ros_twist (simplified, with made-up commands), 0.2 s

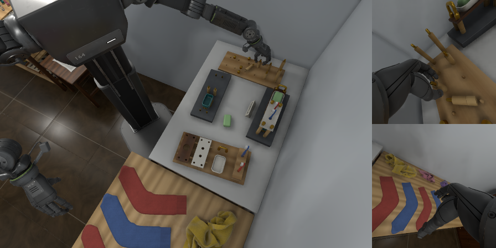R 470 -319 337, 0 0 -100, 100 0 0, 81, tips 13 -10 103, 18 89 104, 3 90 105, -11 90 102, -24 88 86. L 292 694 54, 0 0 -100, -81 -59 0, 26, tips 13 -20 105, 20 -58 105, 5 -59 105, -9 -33 55, -18 -33 50. Base. Camera 748 12 978, -37 15 -92, 54 84 -8

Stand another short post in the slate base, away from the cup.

right_twist: {linear: {x: 0.000, y: 0.000, z: 0.000}, angular: {x: 0.00, y: 0.00, z: 0.00}}
right_gripper: {position: 0.081}
right_thumb: {thumb_x: 0.000, thumb_y: 0.000, thumb_z: 0.000}
right_index: {index_x: 0.000, index_y: 0.000, index_z: 0.000}
right_middle: {middle_x: 0.000, middle_y: 0.000, middle_z: 0.000}
right_ring: {ring_x: 0.000, ring_y: 0.000, ring_z: 0.000}
right_little: {little_x: 0.000, little_y: 0.000, little_z: 0.000}
left_twist: {linear: {x: -0.002, y: 0.000, z: -0.003}, angular: {x: 0.00, y: 0.00, z: 0.00}}
left_gripper: {position: 0.026}
left_thumb: {thumb_x: 0.000, thumb_y: 0.000, thumb_z: 0.000}
left_index: {index_x: 0.000, index_y: 0.000, index_z: 0.000}
left_middle: {middle_x: 0.000, middle_y: 0.000, middle_z: 0.000}
left_ring: {ring_x: 0.000, ring_y: 0.000, ring_z: 0.000}
left_little: {little_x: 0.000, little_y: 0.000, little_z: 0.000}
cmd_vel: {linear: {x: 0.000, y: 0.000}, angular: {z: 0.00}}
